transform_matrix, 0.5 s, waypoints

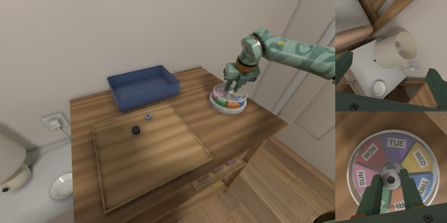R 564 -499 877, 26 -14 -96, -50 -86 -1, 27. L 400 459 1165, 70 29 -66, 65 -63 42, 110. Base. Head -25 43. Camera 213 -35 1223, 66 -31 -68, -42 -91 0
right matrix: 0.824 -0.502 0.261 0.564 -0.482 -0.865 -0.140 -0.499 0.296 -0.010 -0.955 0.877; gripper: 0.027
left matrix: 0.296 0.654 0.696 0.400 0.721 -0.631 0.286 0.459 0.626 0.418 -0.658 1.165; gripper: 0.110
base: 0.000 0.000 0.000
head: -0.437 0.749

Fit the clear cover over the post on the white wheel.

right matrix: 0.824 -0.501 0.262 0.564 -0.482 -0.865 -0.140 -0.499 0.297 -0.011 -0.955 0.864; gripper: 0.022
left matrix: 0.296 0.653 0.697 0.399 0.721 -0.631 0.286 0.459 0.626 0.418 -0.658 1.165
